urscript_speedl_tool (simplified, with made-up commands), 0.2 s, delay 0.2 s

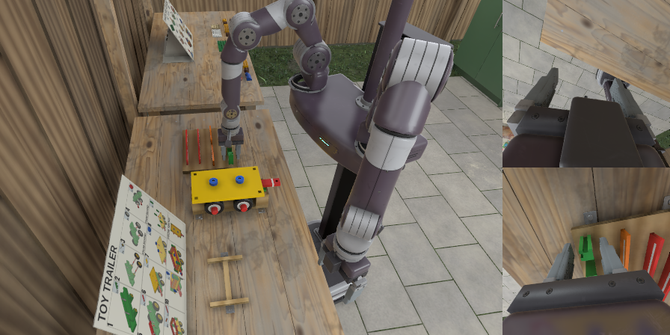R -57 874 986, 0 100 0, -99 0 -15, 46. L 220 712 378, 0 100 0, -41 0 91, 94. Base. Camera 1693, 2 69 72, 100 -3 0

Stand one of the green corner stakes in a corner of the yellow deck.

right: speedl(in_tool([0.001, -0.002, 0.004, 0.00, 0.00, 0.00]), a=5)
right: rq_move(240)
left: speedl(in_tool([0.000, 0.000, 0.000, 0.00, 0.00, 0.00]), a=5)
left: rq_move(0)
set_base([0.000, 0.000, 0.00])
